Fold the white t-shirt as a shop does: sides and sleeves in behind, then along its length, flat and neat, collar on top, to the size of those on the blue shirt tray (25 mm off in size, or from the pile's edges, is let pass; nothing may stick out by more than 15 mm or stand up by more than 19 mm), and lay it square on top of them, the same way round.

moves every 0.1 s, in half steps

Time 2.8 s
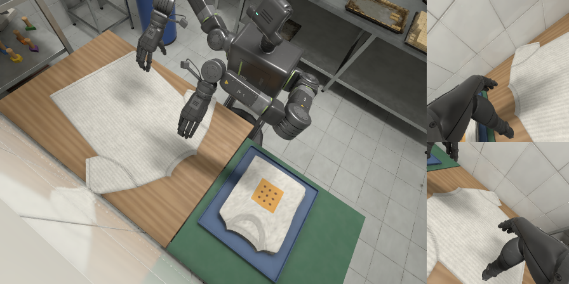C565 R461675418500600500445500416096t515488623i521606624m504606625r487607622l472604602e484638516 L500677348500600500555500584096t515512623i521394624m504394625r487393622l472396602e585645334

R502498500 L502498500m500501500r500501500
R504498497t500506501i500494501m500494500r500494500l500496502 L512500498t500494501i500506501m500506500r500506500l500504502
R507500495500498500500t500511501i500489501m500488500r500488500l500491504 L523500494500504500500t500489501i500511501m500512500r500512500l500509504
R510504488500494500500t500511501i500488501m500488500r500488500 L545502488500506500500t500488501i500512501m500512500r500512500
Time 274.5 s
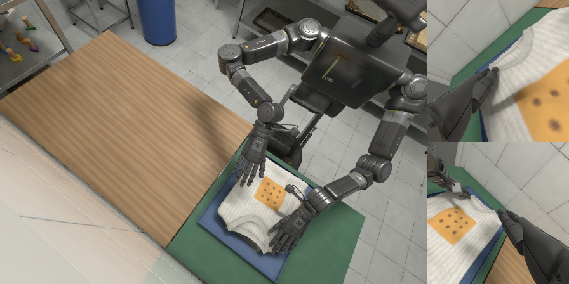C565 R562693313503600492463494407029t556604574i527643597m504653602r482644598l460623586e539659411 L600727259502600503555496583029t556396574i527356597m505347602r482355597l460377585e685685311

R476524466503490495500
R476526466503490495500e508502478
R478528467503490495500
R478528467503490495500
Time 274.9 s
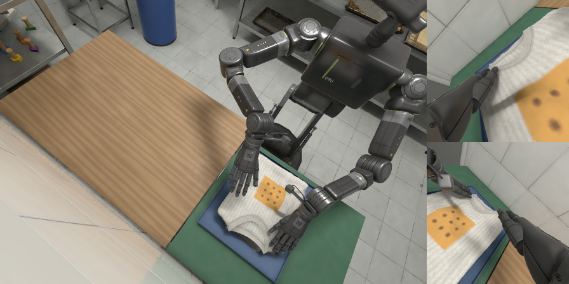C565 R557699306507600495469498405029t556604574i527643597m504653602r482644598l460623586e540660407 L600727259502600503555496583029t556396574i527356597m505347602r482355597l460377585e685685311

R480530469503492495500
R482532469503494495500
R484536468502494498500
R486542468502496500500
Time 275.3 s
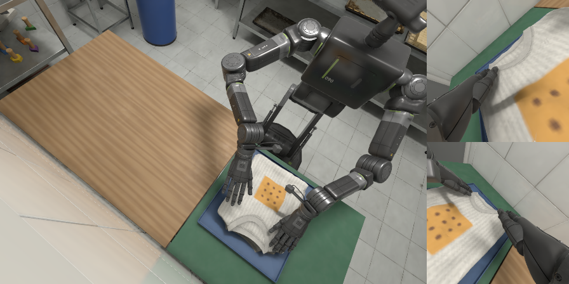C565 R554704300510599498474501404029t556604574i527643597m504653602r482644598l460623586e543662402 L600727259502600503555496583029t556396574i527356597m505347602r482355597l460377585e685685311

R489548470502496500500
R491548471502498500500
R494544475502498500500
R497534480
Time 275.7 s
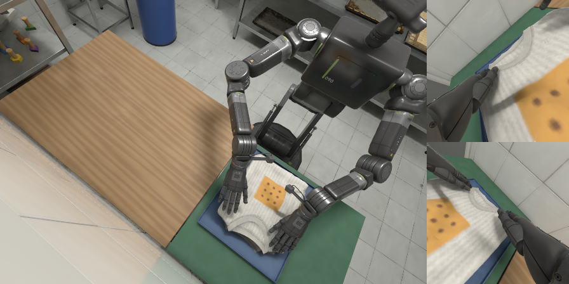C565 R551715294511599500476503403029t556604574i527643597m504653602r482644598l460623586e548665396 L600727259502600503555496583029t556396574i527356597m505347602r482355597l460377585e685685311

R500522486
R499510494500500500500
hold
R500498502
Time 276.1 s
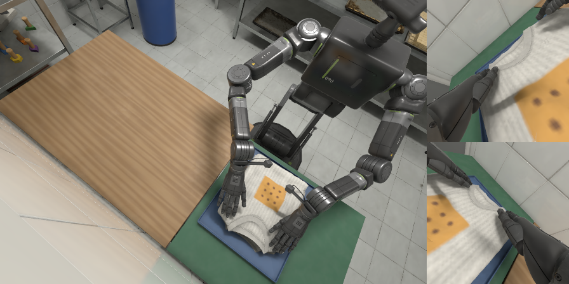C565 R551718292511599501477504403029t556604574i527643597m504653602r482644598l460623586e549666394 L601727259502600503555496583029t556396574i527356597m505347602r482355597l460377585e685685311

L502498502
hold
R502498502
R502502502
R502506502
R500508502
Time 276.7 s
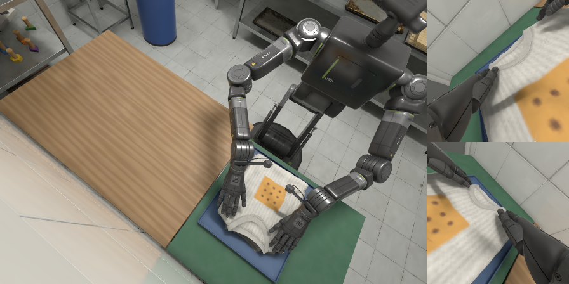C565 R551719292511599501477504403029t556604574i527643597m504653602r482644598l460623586e550667394 L601727259502600503555496583029t556396574i527356597m505347602r482355597l460377585e685685311

R500510502
R502510502
R504512501
R502512502
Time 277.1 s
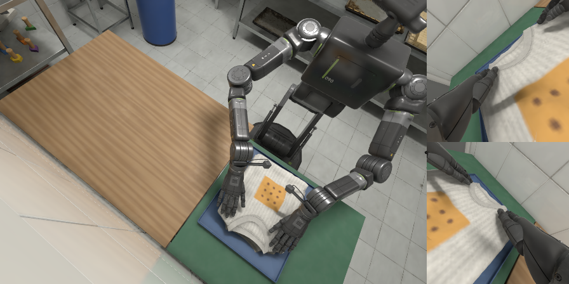C565 R551722292511599501477504403029t556604574i527643597m504653602r482644598l460623586e550668394 L601727259502600503555496583029t556396574i527356597m505347602r482355597l460377585e685685311

R502512502
R502510500
R502510500500498500500
R502512502
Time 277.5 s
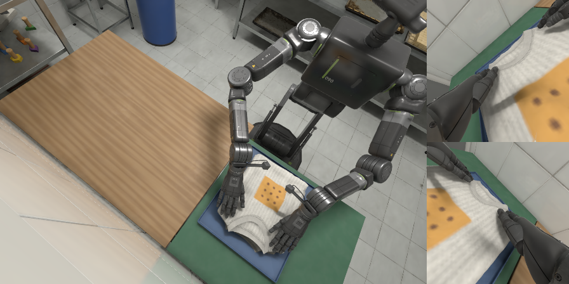C565 R551724292511599501477504403030t556604574i527643597m504653602r482644598l460623586e551669393 L601727259502600503555496583029t556396574i527356597m505347602r482355597l460377585e685685311

R502510502
R502508502
R500504502
hold
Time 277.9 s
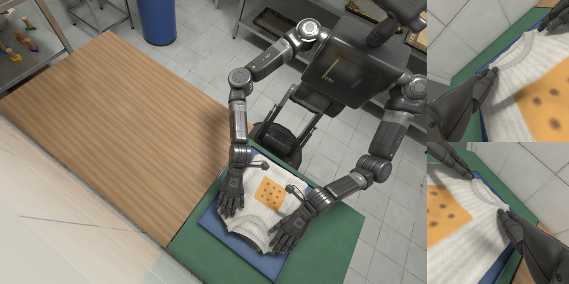C565 R551726291511599501477504403030t556604574i527643597m504653602r482644598l460623586e551670393 L601727259502600503555496583029t556396574i527356597m505347602r482355597l460377585e685685311

hold
hold
hold
hold
Ri499500500
hold
hold
hold
hold
hold
hold
hold
Ri501500500
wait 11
R502500502
R504500501
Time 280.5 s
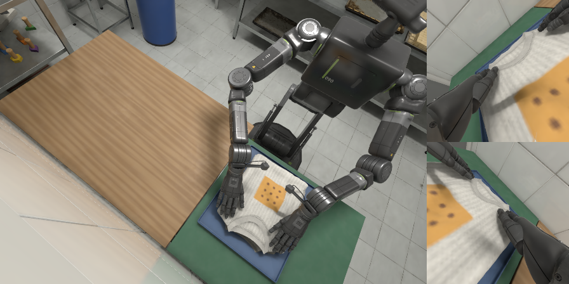C565 R551727292511599501477504403030t556604574i527644597m504653602r482644598l460623586e551670393 L601727259502600503555496583029t556396574i527356597m505347602r482355597l460377585e685685311

R506498499e501494494
R508496497
R509496496
R509498496
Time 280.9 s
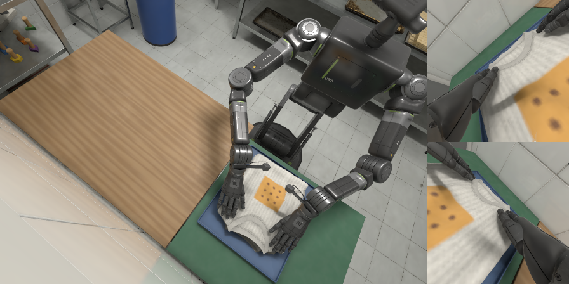C565 R551727291511599501477504403030t556604574i527644597m504653602r482644598l460623586e551669392 L601727259502600503555496583029t556396574i527356597m505347602r482355597l460377585e685685311

R510498498
R508498497
R509498496
R509498496
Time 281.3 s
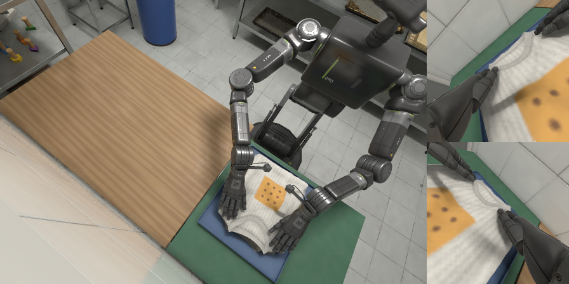C565 R553727290511599501477504403030t556604574i527644597m504653602r482644598l460623586e552670392 L601727259502600503555496583029t556396574i527356597m505347602r482355597l460377585e685685311

R510498498
R510498498i499500500
R509498496
R509498496
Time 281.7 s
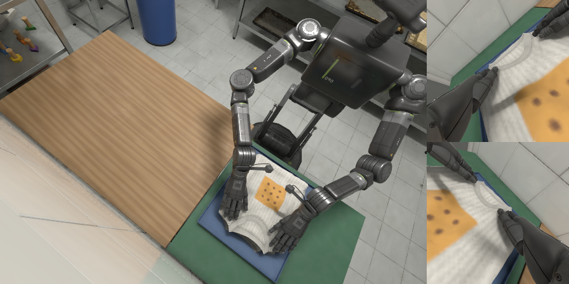C565 R555727289511599501477504403030t556604574i526644597m504653602r482644598l460623586e553670391 L601727259502600503555496583029t556396574i527356597m505347602r482355597l460377585e685685311

hold
R506496499i501499500
hold
hold
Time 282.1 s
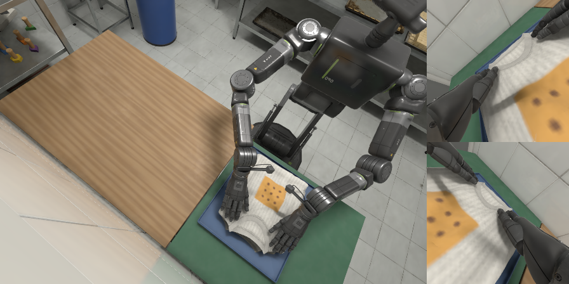C565 R555727289511599501477504403029t556604574i526643596m504653602r482644598l460623586e553670390 L601727259502600503555496583029t556396574i527356597m505347602r482355597l460377585e685685311

hold
Ri501500501
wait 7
Ri500500499
hold
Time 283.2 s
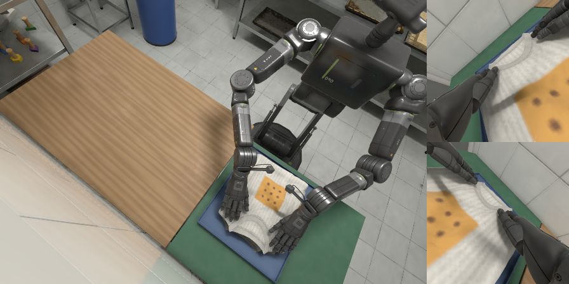C565 R555727289511599501477504403030t556604574i527643597m504653602r482644598l460623586e553670390 L601727259502600503555496583029t556396574i527356597m505347602r482355597l460377585e685685311

hold
hold
Ri500500501
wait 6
L502494502
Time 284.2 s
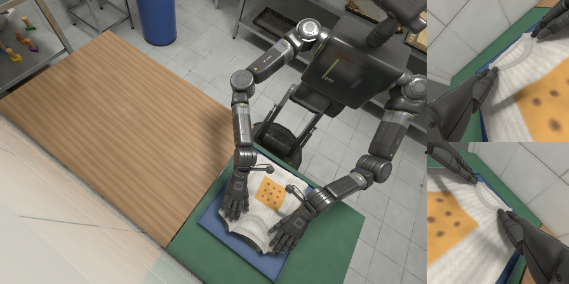C565 R555727289511599501477504403030t556604574i527643597m504653602r482644598l460623586e553670390 L601727259502600503555496583029t556396574i527356597m505347602r482355597l460377585e685685311

L502490502
L502484502
L500480502
L500474502
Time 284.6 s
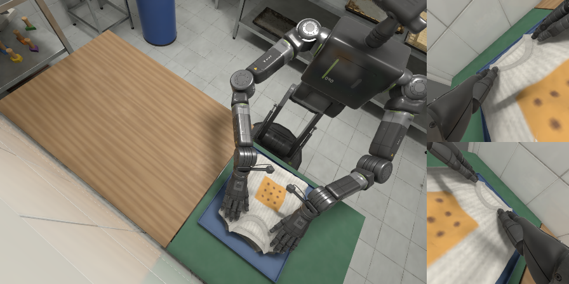C565 R555727289511599501477504403030t556604574i527643597m504653602r482644598l460623586e553670390 L601725259502600503555496583029t556396574i527356597m505347602r482355597l460377585e686684310

L500472502
L505468505
L508466509
L508470511
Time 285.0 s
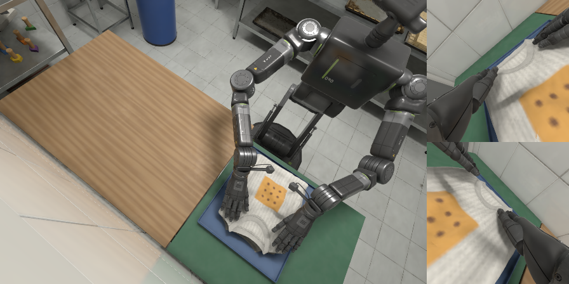C565 R555727289511599501477504403030t556604574i527643597m504653602r482644598l460623586e553670390 L601720260502600503555496583029t556396574i527356597m505347602r482355597l460377585e686683309

L508476513
L508486511498502502500
Ri500500499 L507494507495506505500
L507498505493508505500
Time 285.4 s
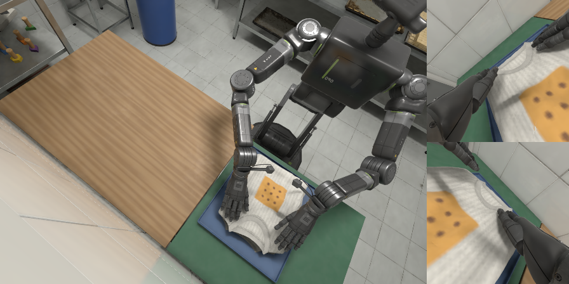C565 R555727289511599501477504403030t556604574i527643597m504653602r482644598l460623586e553670390 L602717262501600502556498582029t556396574i527356597m505347602r482355597l460377585e689684309

Ri500501500 L505498505493508505500
L507498505495508505500
L507500505495508507500
Ri500499501 L507500503495508507500
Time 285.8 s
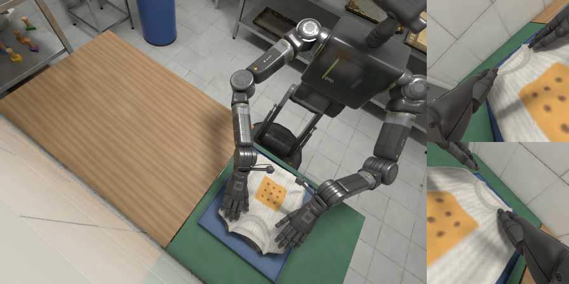C565 R555727289511599501477504403030t556604574i527644596m504653602r482644598l460623586e553670390 L603717262497600498561504579029t556396574i527356597m505347602r482355597l460377585e693686309

Ri500499500 L507500503493508505500
L507502503493508505500
L509504503493506505500
L510504500495506505500
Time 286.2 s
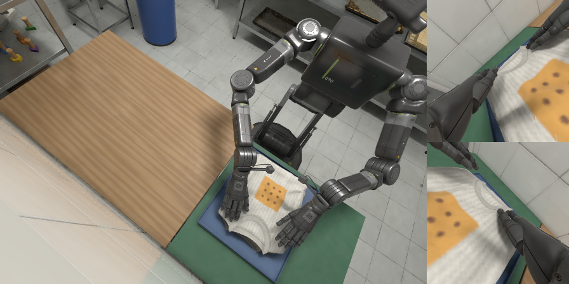C565 R555727289511599501477504403030t556604574i527643596m504653602r482644598l460623586e553670390 L604718262493600493565510576029t556396574i527356597m505347602r482355597l460377585e697688309

L508504501495508505500
L508508501493508505500
L508508501493508507500
L510510498493508507500
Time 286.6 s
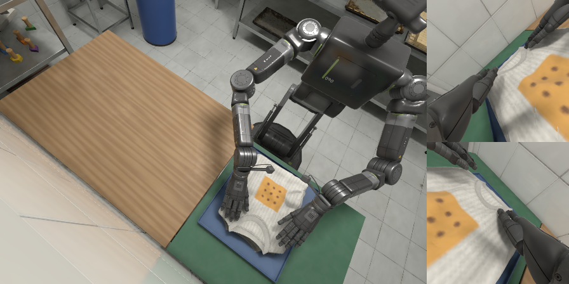C565 R555727289511599501477504403030t556604574i527643596m504653602r482644598l460623586e553670390 L605719262489599489568515572029t556396574i527356597m505347602r482355597l460377585e701689310

L510512498495508505500
R500498502 L510514498495506505500
L508514501495506505500
L508514499495506505500
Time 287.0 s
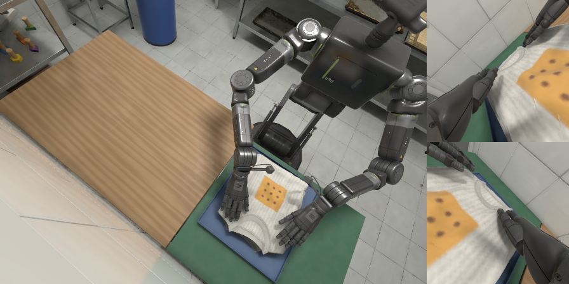C565 R555727289511599501477504403030t556604574i527643596m504653602r482644598l460623586e553670390 L607722261485598487570520568029t556396574i527356597m505347602r482355597l460377585e705691311

L508512499495506505500
L506510499496504503500
L504506499
L502502500498502502500
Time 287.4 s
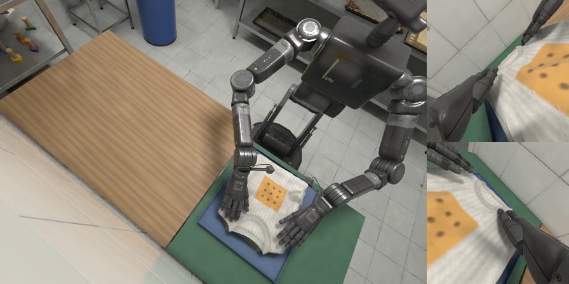C565 R555727289511599501477504403030t556604574i527643596m504653602r482644598l460623586e553670390 L608724260483597484572523565029t556396574i527356597m505347602r482355597l460377585e707692312

hold
hold
hold
L500498502
L500502502
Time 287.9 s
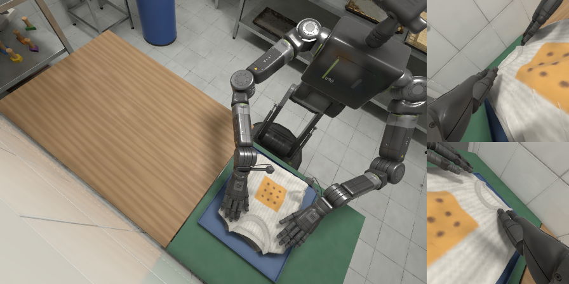C565 R555727289511599501477504403030t556604574i527643596m504653602r482644598l460623586e553670390 L608725260482597484572524565029t556396574i527356597m505347602r482355597l460377585e708693312

L500506502
L500508502
L500506502
L500506502
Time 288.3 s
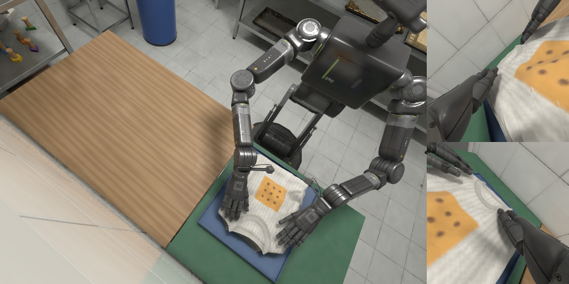C565 R555727289511599501477504403030t556604574i527643596m504653602r482644598l460623586e553670390 L608726260482597484572524565029t556396574i527356597m505347602r482355597l460377585e708693312

L500508502
L502508502
L502506502
L500506502
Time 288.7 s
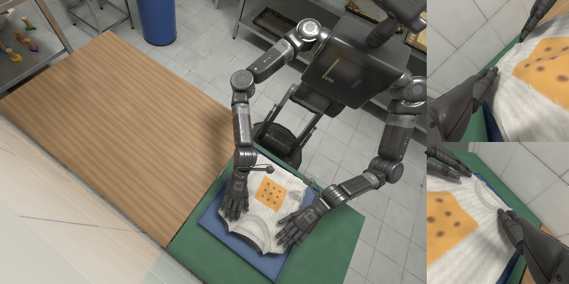C565 R555727289511599501477504403030t556604574i527643596m504653602r482644598l460623586e553670390 L608728260482597484572524565029t556396574i527356597m505347602r482355597l460377585e708694313

L500506502
L500506502
L502506502
L500506502
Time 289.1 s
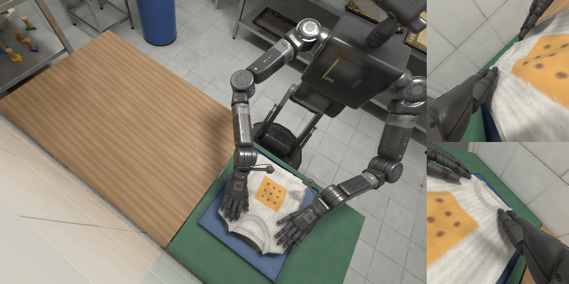C565 R555727289511599501477504403030t556604574i527643596m504653602r482644598l460623586e553670390 L608730260482597484572524565029t556396574i527356597m505347602r482355597l460377585e708694313

L500506502
L500506502
L502508502
L500508502
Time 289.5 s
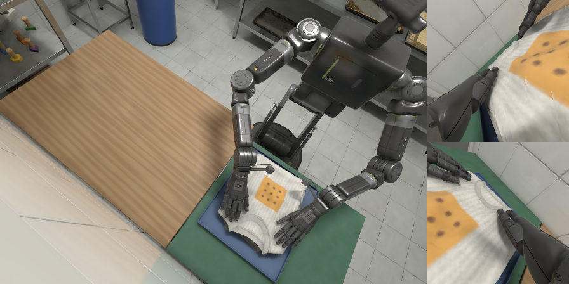C565 R555727289511599501477504403030t556604574i527643596m504653602r482644598l460623586e553670390 L608731260482597484572524565029t556396574i527356597m505347602r482355597l460377585e707695314

L500508500e497496496
L500506502
L502506500
L502508502
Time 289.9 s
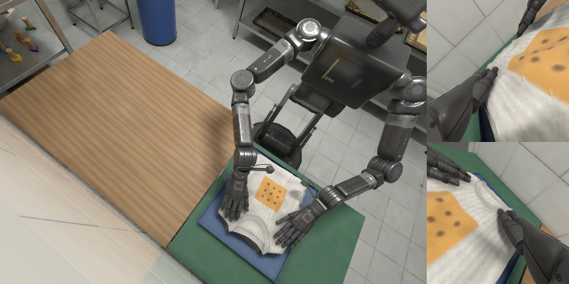C565 R555727289511599501477504403030t556604574i527643596m504653602r482644598l460623586e553670390 L608733260481597484572525565030t556396574i527356597m504346602r482355597l460377585e708695314

L500508502
L500508502
L500508502
hold
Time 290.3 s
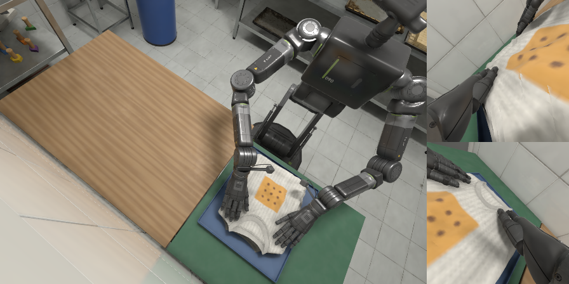C565 R555727289511599501477504403030t556604574i527643596m504653602r482644598l460623586e553670390 L608734260481597484572525564030t556396574i527356596m504346601r482355597l460377585e707695314

Li500502501
Ri500500501
Lm500502502
hold
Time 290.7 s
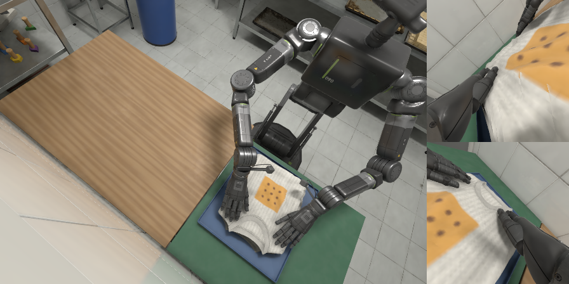C565 R555727289511599501477504403030t556604574i527644596m504653602r482644598l460623586e553670390 L608735260481597484572525564030t556396574i527356596m504346601r482355597l460377585e707695314

Lt500500501i500501502
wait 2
Li500502502m500502502
Lt501500500
Lm500502503
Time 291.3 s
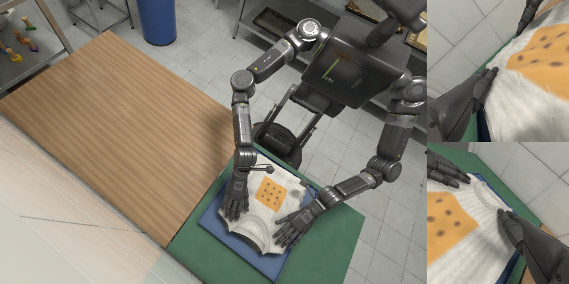C565 R555727289511599501477504403030t556604574i527644597m504653602r482644598l460623586e553670390 L608735260481597484572525564029t556396575i527357597m504347601r482355597l460377585e707695314

Lt501500500
Li499501502
hold
L500502502t501500500
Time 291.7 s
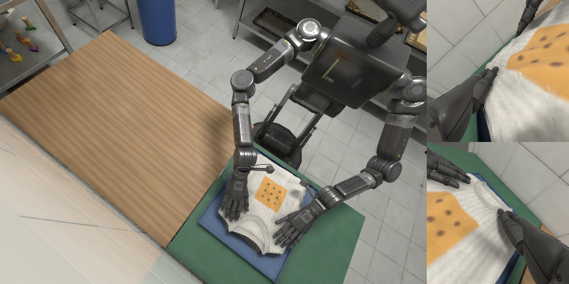C565 R555727289511599501477504403030t556604574i527644597m504653602r482644598l460623586e553670390 L608735260481597483572525564030t557396574i526356597m504346602r482355597l460377585e707695314

L499502504t499499500i500502502
L497502505m500502502
L495502507t501500500
L495502507t499500500
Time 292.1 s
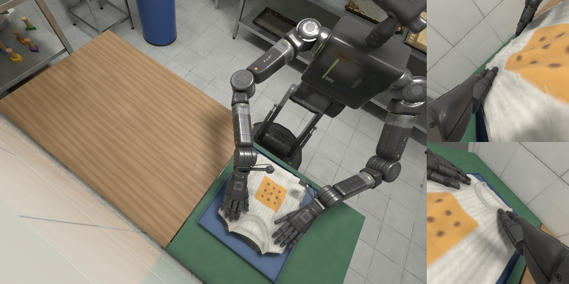C565 R555727289511599501477504403030t556604574i527644597m504653602r482644598l460623586e553670390 L607735261481597484572525565029t557396574i526357598m504347603r482355597l460377585e707696314

L493500507t499500500
L493500507t499500500
L493500507t498499500i501500500
L495500507t498499500
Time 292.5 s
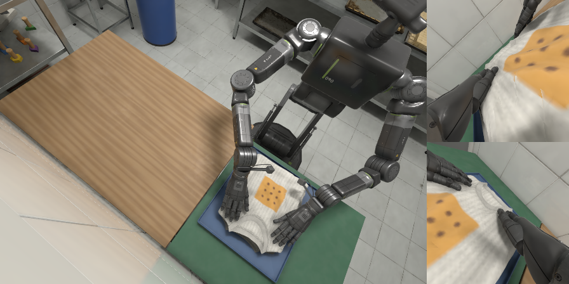C565 R555727289511599501477504403030t556604574i527644597m504653602r482644598l460623586e553670390 L606735262481597484572525565028t555396574i526357597m504347603r482355597l460377585e706696315

L495498507m501501501
L493498507t501501500
L493498505
L493500505i501500500
